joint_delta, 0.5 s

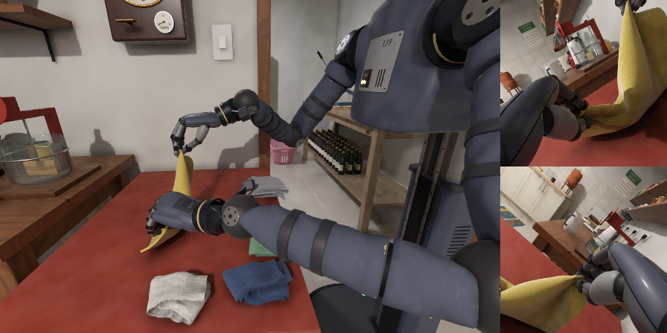R joints 28 18 -39 113 -3 -66 34, 593 -55 986, 48 8 -87, 85 22 49, 0, tips 16 48 122, 22 60 126, 4 50 123, -12 50 122, -28 52 110. L joints 17 32 -39 96 6 -16 42, 600 106 866, 51 -39 -77, -75 23 -62, 0, tips 16 -42 123, 20 -56 126, 4 -54 124, -13 -49 122, -28 -52 110. Torso joints 734. Base. Camera 417 548 1161, -1 -94 -35, -100 2 -3

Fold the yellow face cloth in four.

R493500500504492501505500t502512494i498485495m500499500r500501500l500501500 L501500499501498496498500t502484492i500513495m500503498r500500500l500500500 B500500500
